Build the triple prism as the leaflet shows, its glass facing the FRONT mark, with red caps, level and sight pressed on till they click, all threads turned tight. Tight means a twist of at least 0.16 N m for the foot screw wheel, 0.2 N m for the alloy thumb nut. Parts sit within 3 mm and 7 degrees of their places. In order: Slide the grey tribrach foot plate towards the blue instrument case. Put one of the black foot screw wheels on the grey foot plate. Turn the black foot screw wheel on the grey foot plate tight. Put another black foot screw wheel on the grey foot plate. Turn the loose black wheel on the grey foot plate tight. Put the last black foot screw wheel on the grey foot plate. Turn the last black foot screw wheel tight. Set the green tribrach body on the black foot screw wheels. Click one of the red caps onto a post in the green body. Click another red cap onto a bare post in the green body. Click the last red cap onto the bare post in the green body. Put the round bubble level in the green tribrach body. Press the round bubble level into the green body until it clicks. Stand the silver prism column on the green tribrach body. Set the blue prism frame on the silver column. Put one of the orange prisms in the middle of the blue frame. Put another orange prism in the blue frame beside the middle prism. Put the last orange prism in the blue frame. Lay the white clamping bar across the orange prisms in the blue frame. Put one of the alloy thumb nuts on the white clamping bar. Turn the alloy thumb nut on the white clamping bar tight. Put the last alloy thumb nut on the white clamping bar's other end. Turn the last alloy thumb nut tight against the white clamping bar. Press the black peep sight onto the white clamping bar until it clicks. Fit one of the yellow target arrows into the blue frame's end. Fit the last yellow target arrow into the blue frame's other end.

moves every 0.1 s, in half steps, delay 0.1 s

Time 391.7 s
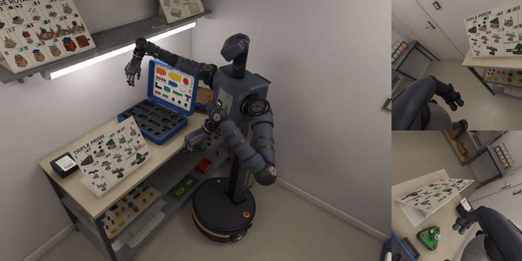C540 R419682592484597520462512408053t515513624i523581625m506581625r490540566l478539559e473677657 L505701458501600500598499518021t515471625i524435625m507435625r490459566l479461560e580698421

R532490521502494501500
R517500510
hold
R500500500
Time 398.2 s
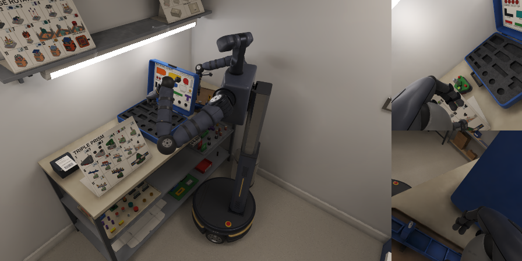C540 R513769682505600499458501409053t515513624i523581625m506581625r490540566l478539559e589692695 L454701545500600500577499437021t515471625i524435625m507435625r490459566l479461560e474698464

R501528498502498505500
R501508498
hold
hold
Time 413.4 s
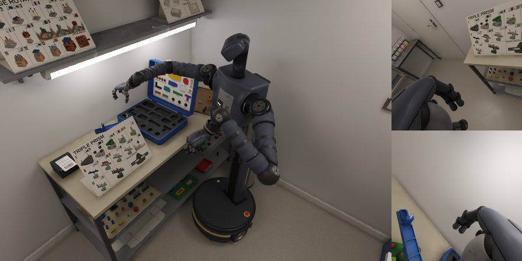C540 R392712586481598504407481531058t515510624i523583626m507583625r490540566l479539560e465684647 L507701456501600500598499520021t515471625i524435625m507435625r490459566l479461560e583698421

R549432515485494497500
R557422517479496497500
R566414517473500498500
R563422516475504498500
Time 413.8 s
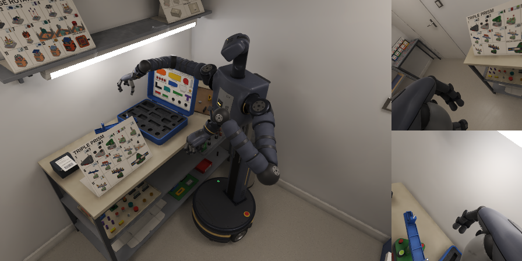C540 R403697589483598490405486530058t515510624i523583626m507583625r490540566l479539560e473677656 L507701456501600500598499520021t515471625i524435625m507435625r490459566l479461560e583698421

R550444511481504498500
R530468505487502499500
R511486502
hold
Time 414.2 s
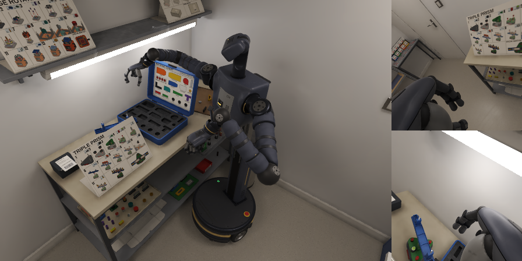C540 R413686590482596479406490533058t515510624i523583626m507583625r490540566l479539560e477674660 L507701456500600500598499520021t515471625i524435625m507435625r490459566l479461560e583698421

hold
hold
B500500498
B500500489
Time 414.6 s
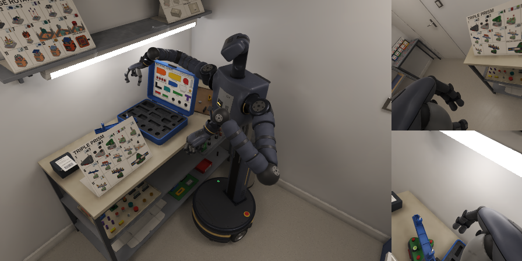C540 R412686590483596478406491533058t515510624i523583626m507583625r490540566l479539560e477675660 L507701456501600500598499520021t515471625i524435625m507435625r490459566l479461560e583698421

B500500476
L499500502 B500500463
R500502506 B500500453
B500500443
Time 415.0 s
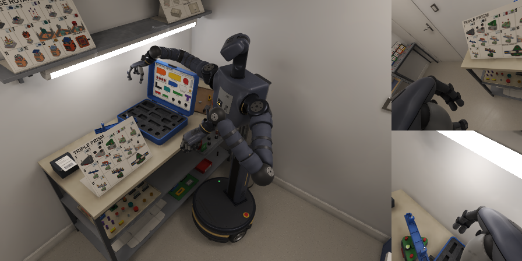C540 R415686600481596480408490539058t515510624i523583626m507583625r490540566l479539560e483675665 L501701460500600500599500514021t515471625i524435625m507435625r490459566l479461560e575698420

R501500504 L499498503 B500500435
B500500428
R501500502500502500500 B500500424
R501500502 B500500422
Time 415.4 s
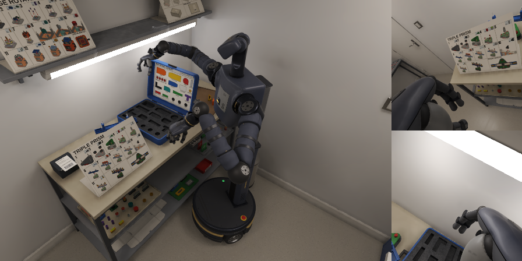C540 R428686634477596484419490558058t515510624i523583626m507583625r490540566l479539560e513674684 L482701479501600500600499493021t515471625i524435625m507435625r490459566l479461560e541698424

L501500502 B500500422
L501500502 B500500424
B500500428
B500500434
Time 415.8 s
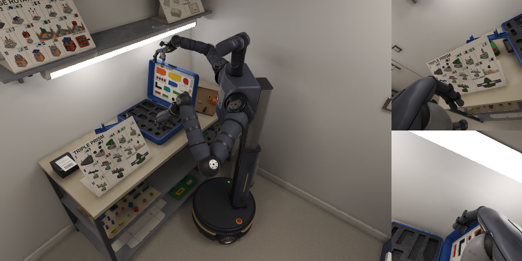C540 R449687665474596490435491575058t515510624i523583626m507583625r490540566l479539560e543674695 L466701502501600500595499470021t515471625i524435625m507435625r490459566l479461560e512698435

B500500442
R500498497 B500500452
L500500497 B500500463
R498500496 B500500474
